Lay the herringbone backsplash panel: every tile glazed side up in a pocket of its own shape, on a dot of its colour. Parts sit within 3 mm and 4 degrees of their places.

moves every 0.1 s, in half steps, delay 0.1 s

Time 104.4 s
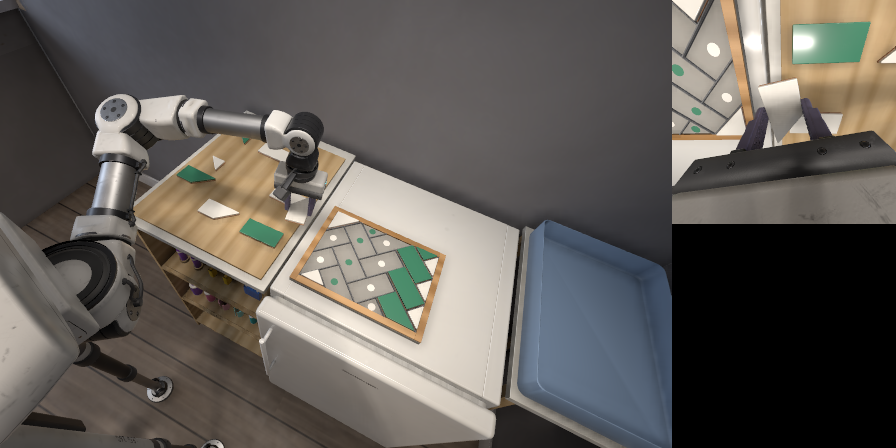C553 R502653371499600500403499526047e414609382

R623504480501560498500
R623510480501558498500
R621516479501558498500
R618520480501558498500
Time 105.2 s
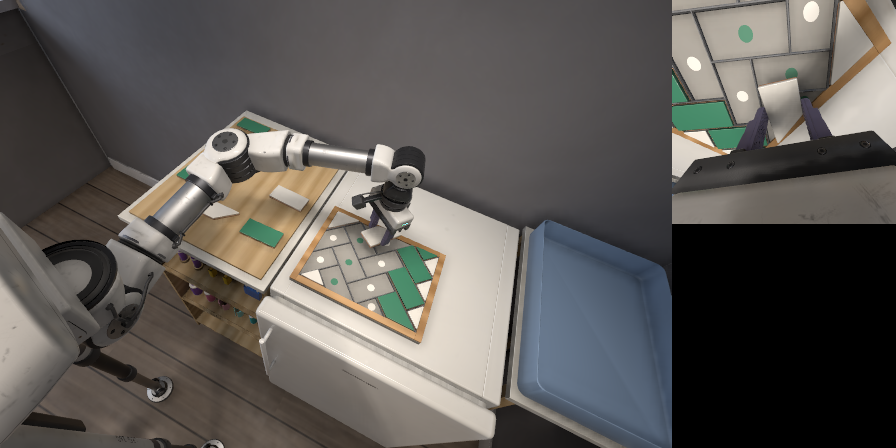C553 R552659361499600500456499590047e464616372

R519506501501508498500
R506502502
hold
R499500502500500500500
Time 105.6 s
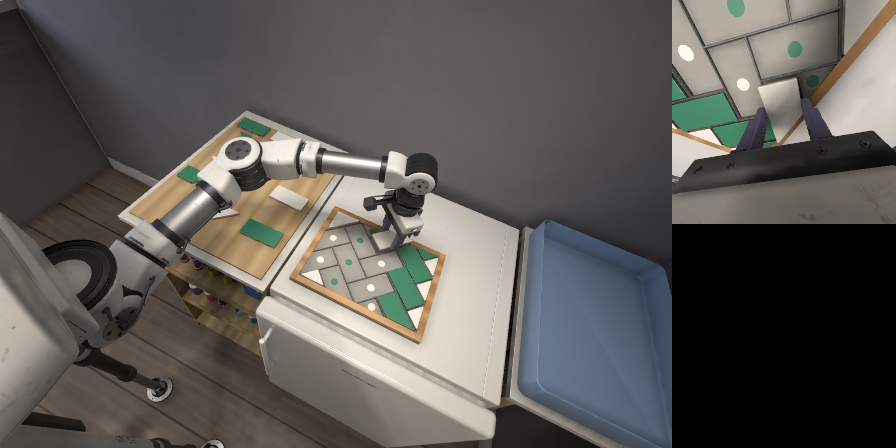C553 R558661360500600501465499594047e469617369

hold
R500500500
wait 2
R499506502
R499514502
R499516502
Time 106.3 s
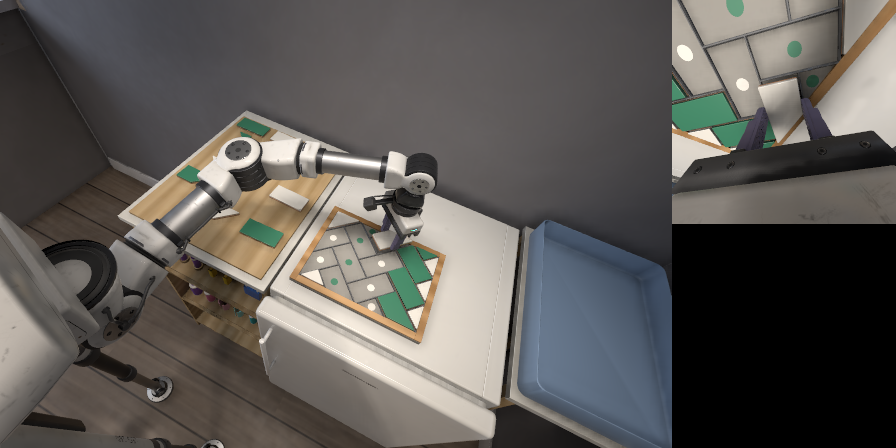C553 R558662360500600501465499594047e469618369

R500514500
R500510500
R500508500
R499506502
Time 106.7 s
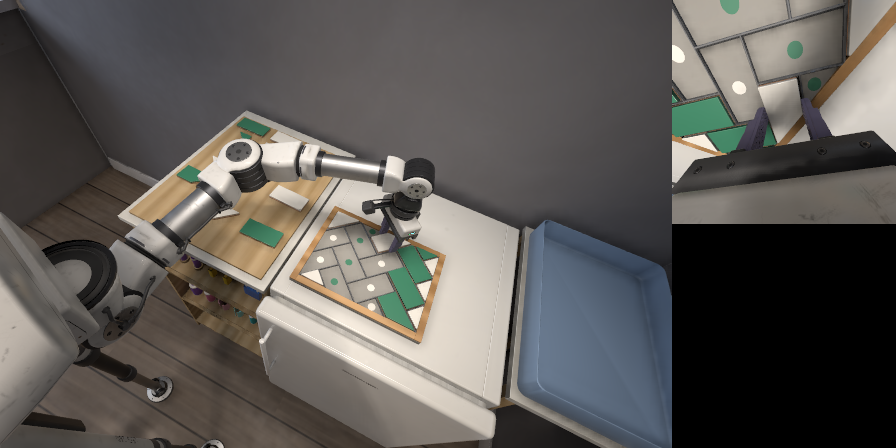C553 R558665361500600501465499594047e469619370

R500506500
hold
hold
R500502500500500500510
R500502500499500502508
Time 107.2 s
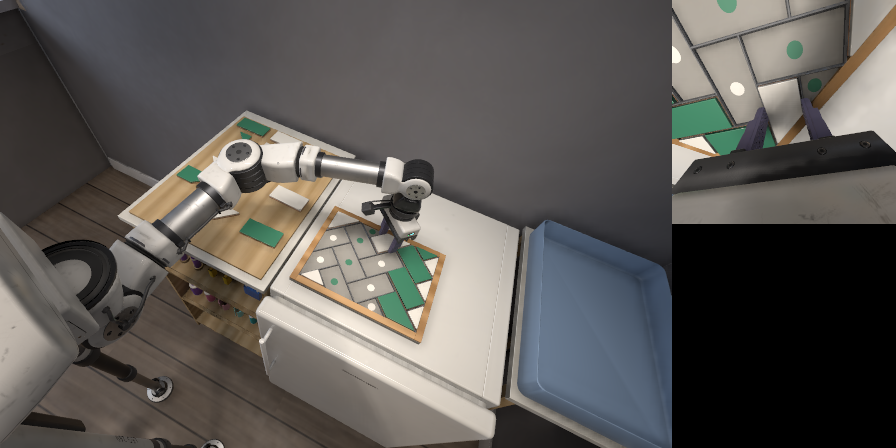C553 R558666361500600501465499594047e469619370

hold
R500502500500500500500
hold
hold
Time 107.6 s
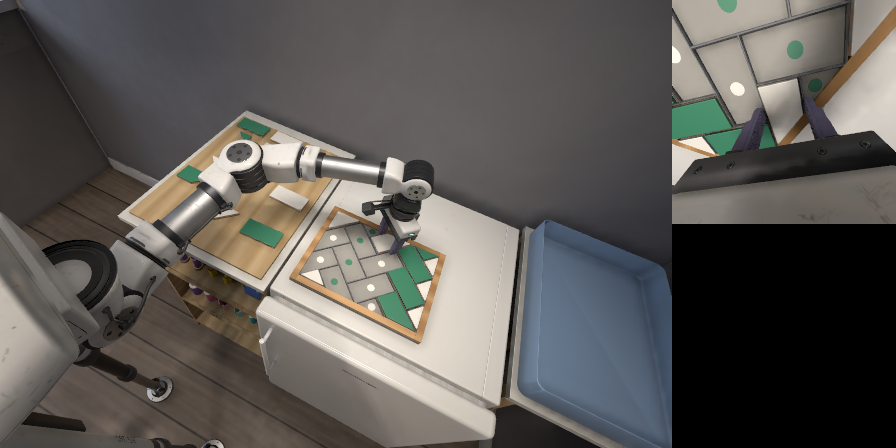C553 R558666361500600500465500594055e469620370

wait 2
R500486500
R500472500
R496458505500502500500
R487452512500504500503
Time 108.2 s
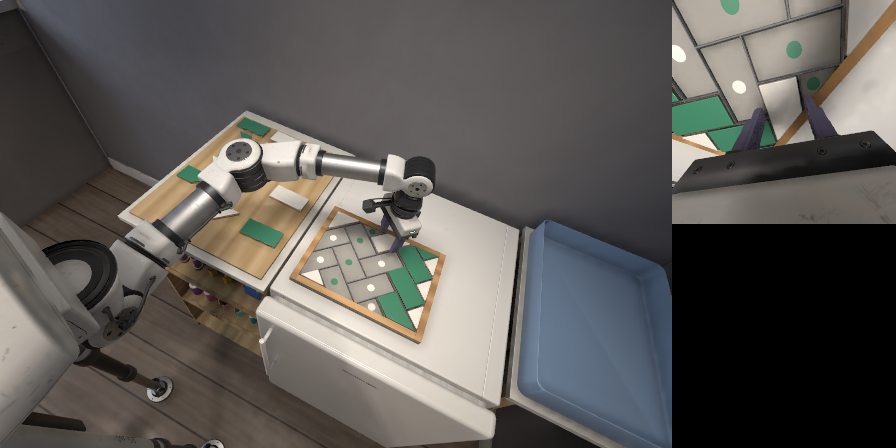C553 R558663361500600500465500594055e469618370

R468458529500508500500
R448470549500514500500
R428484567500520500500
R413494579500524500500
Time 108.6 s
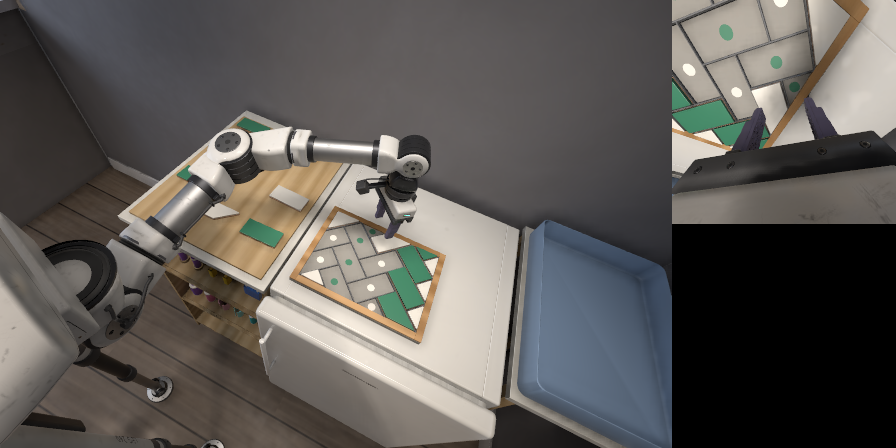C553 R551654367500600500471500596055e463614372

R407500583499526502500e411514539
R407502585499526502500e410500530
R408500585500526500500e407484521
R408498585500526500500e411492516
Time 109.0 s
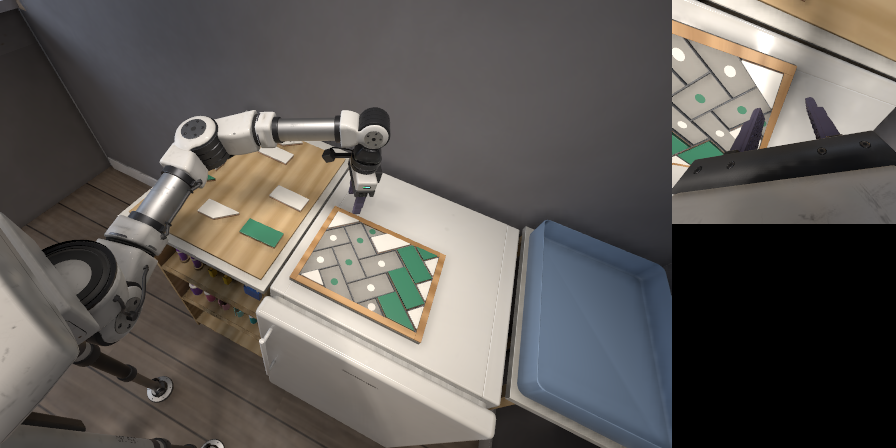C553 R532654385500600500490500599058e443615381

R408500585499524502500e420506513
R408502587499524502500e426506509
R406502587500526500500e429510508
R407502585500526500500e435508503
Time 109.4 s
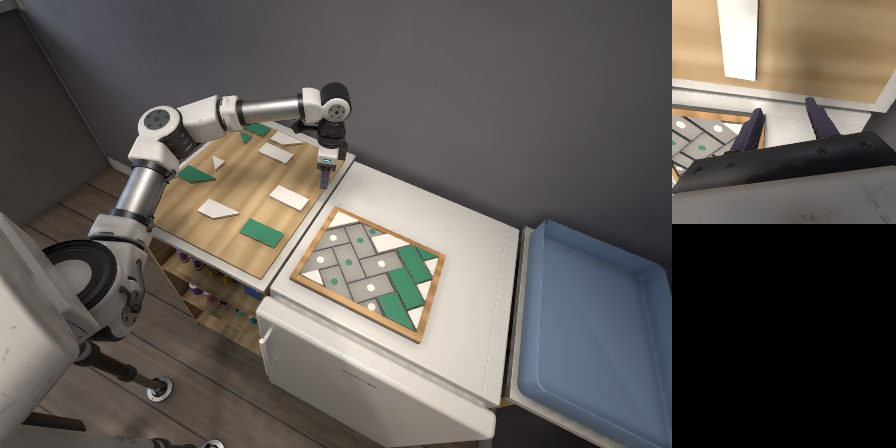C553 R511654404500600500509500600058e425614384

R408508585500526500500e440512501
R408514585500526500500
R412520582500524500500
R416522576501522503500
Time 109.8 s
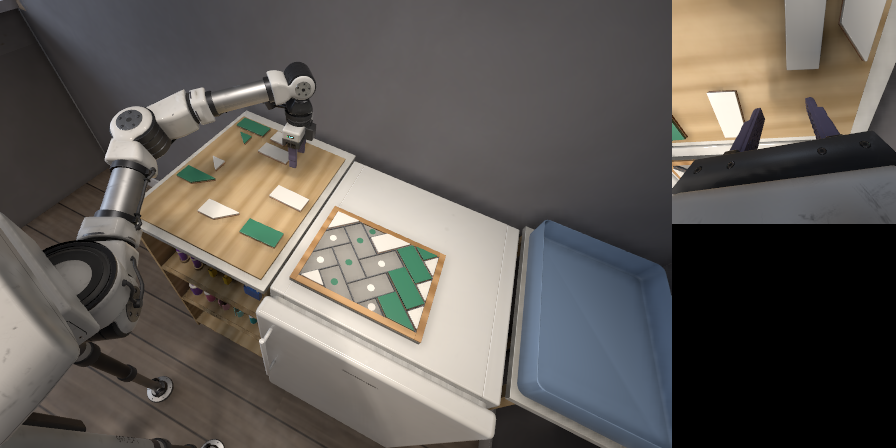C553 R491655422501600500528500596058e411617384

R431522564501520503500
R448518547500514500500
R471510527500508500500
R486504514502504501500
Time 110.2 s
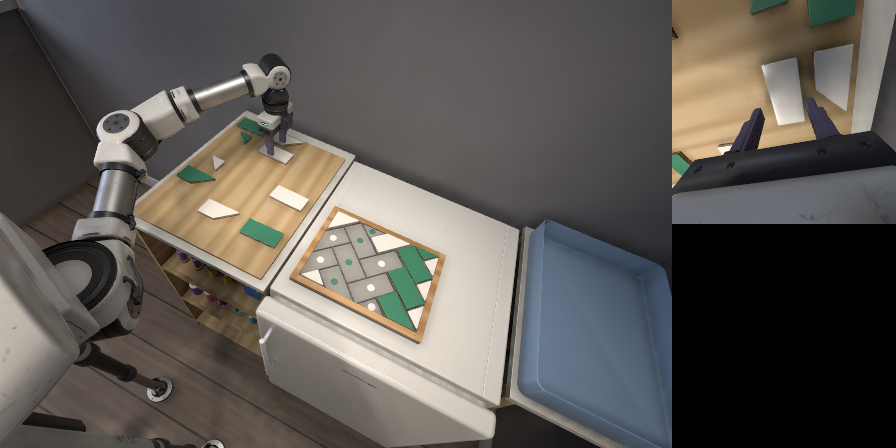C553 R476660436500600499542501591058e405620384

R495502507
hold
hold
hold
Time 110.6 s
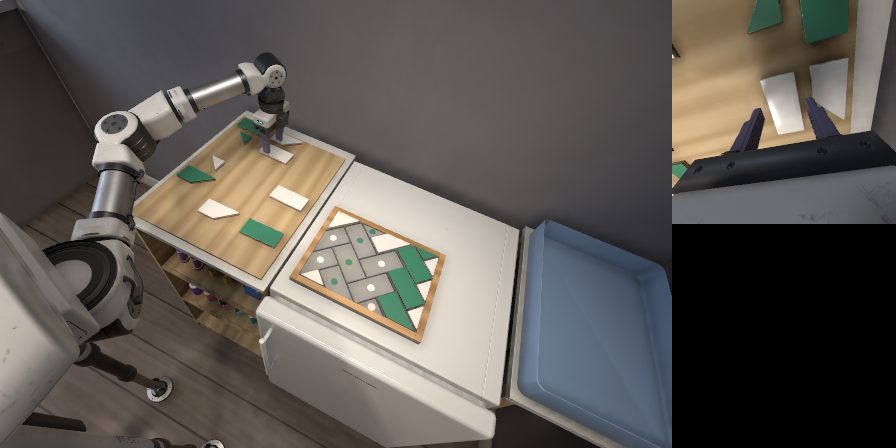C553 R474661438500600500544500590058e404620384

hold
R501510498
R501520498
R498524499
R498522499
